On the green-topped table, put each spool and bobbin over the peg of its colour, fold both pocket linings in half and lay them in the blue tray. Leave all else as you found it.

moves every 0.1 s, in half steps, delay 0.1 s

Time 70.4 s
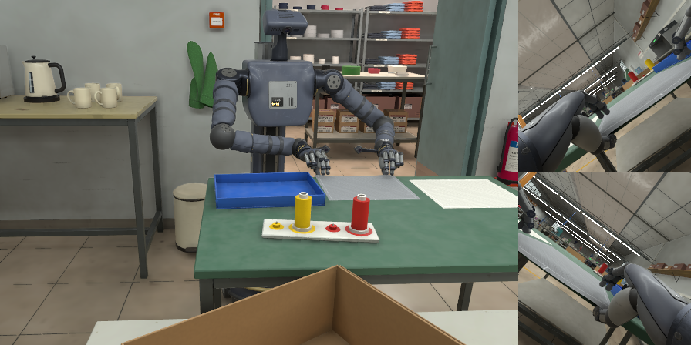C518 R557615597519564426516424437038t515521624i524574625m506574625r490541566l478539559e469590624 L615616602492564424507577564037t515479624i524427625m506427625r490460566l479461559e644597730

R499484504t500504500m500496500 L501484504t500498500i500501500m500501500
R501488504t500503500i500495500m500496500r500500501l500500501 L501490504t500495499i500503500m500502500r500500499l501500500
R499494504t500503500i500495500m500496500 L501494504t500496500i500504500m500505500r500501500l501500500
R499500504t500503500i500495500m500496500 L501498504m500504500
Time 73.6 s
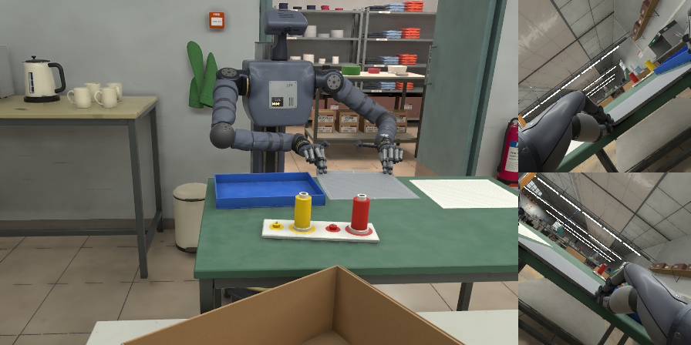C518 R557611599518567428516425435000t515541625i525549625m508551626r490541557l478541552e468587622 L615611603492566426507575566000t515460625i524452625m506451626r490459557l479460552e649590729

R502438469518500504500r500501499l500501499e492458480 L503438467520500498500r500499499l500499499e544410445
R503434461520500505500e492456480 L507434462520498496500e528426444
R503438454521500505500m498492496r500501499e493456483 L504436459522500497500r500499499e518444443
R504436451523500506500e495454484 L506432451524500498500r500498499e509454437
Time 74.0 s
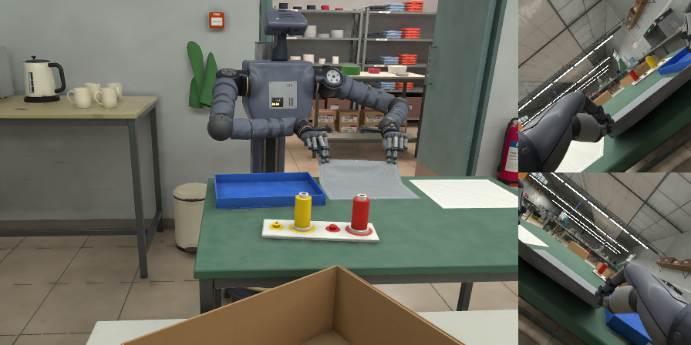C518 R558598591516577438519436425000t515541625i525549625m507552626r490542556l478542551e467578618 L617598596494577436508564577000t515460625i524452625m506451626r490459556l478459551e656573717

R504428446525500507500r499501499e499448485 L503426444526500498500e502456427
R503422444525500507500e503442484 L501418443526500498500
R504416446523500506500e507440486 L500412445524500498500
R504410453521500505500e515440488 L502408452522502497500
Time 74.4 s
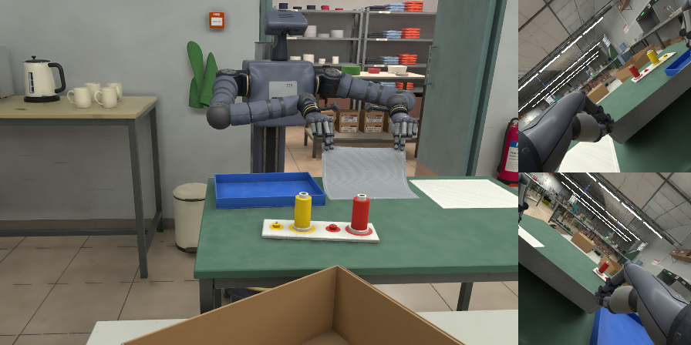C518 R558582580511588454521452415000t514541625i525549625m507552626r489543556l478542551e468566615 L617582584495588452508548587000t515460625i524451625m506451626r490457556l478459551e655564701

R503406461514500503500e518442491 L500402462515502499500
R500404468508500503500e513446494 L500400470509500499500
R496404475506500502500e512440496 L496400475506500500500
R483410481506500502500 L483408481504500499500
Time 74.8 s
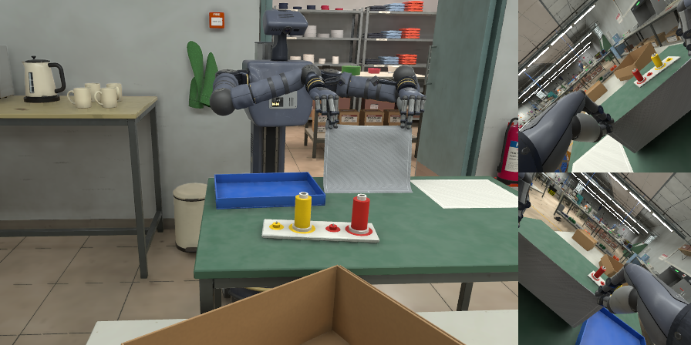C518 R559562573509592461522460411000t514541625i525549625m507552626r489543556l478542551e471553613 L617561577496592461509540591000t515460625i524451625m506451627r490457556l478459551e652555688

R456428491 L456426493503498499500
R428450505500498500500 L430448507
R408474515498496499500 L409472519498498499500
R402490521496498499500 L402488527496498501500
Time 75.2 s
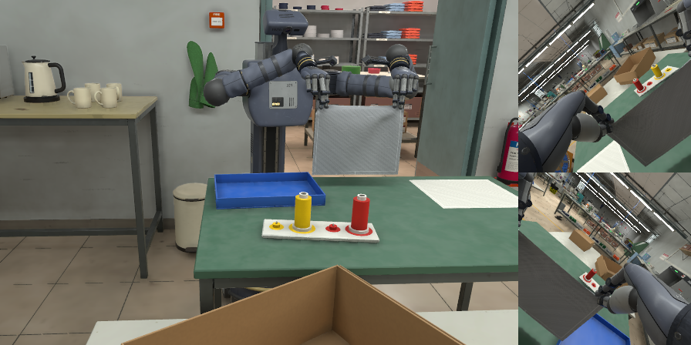C518 R545550573510592462524461411000t514541625i525549625m507552626r489543556l478542551e460549614 L604550578497592461509539592000t515460625i524451625m506451627r490457556l478459551e648549680

R403498524496498499500e401510517 L403496530496498501500
R405500524498498499500 L405498529496498501500e479490469
R403498524498498499500 L404500528e476484466
R403498524498498499500 L402498527497498501500
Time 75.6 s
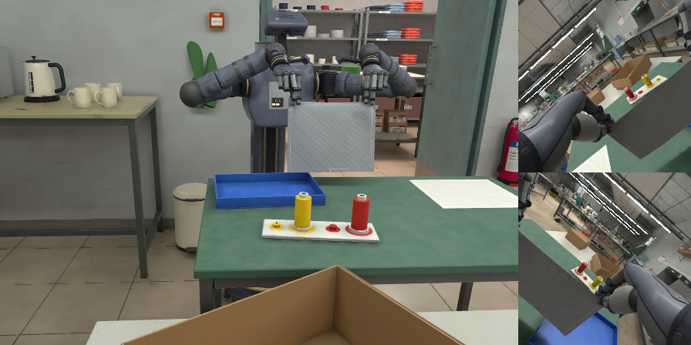C518 R524550578511591460525458413000t514541625i525549625m507552626r489543556l478542551e439551619 L583549585497591458507542591000t515460625i524451625m506451627r490457556l478459551e644548674

R403498524498498499500 L402498527497498501500
R403500524498498499500 L404498528498498499500
R405500524498498499500 L405498529496498499500
R402498525498498499500 L403498530
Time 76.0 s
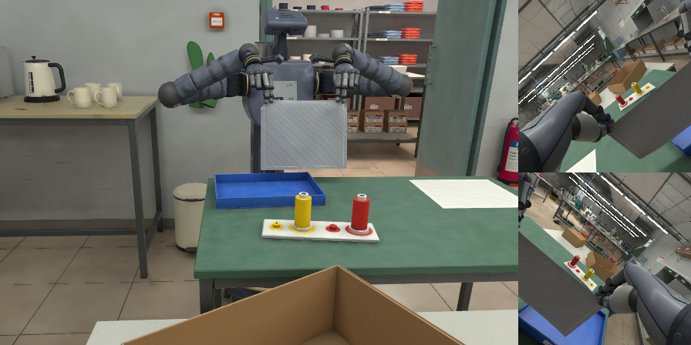C518 R503550584513590458526456414000t514541625i525549625m507552626r489543556l478542551e418554630 L562549590497590456505544590000t515460625i524451625m506451626r490457556l478459551e634546663

R402498525496498499500 L403498530497498501500e437476451
R405498524e408492600 L404496528497498501500
R410498522498498499500 L408496527496498499500e432466458
R419496519498498499500 L420496523e436468465
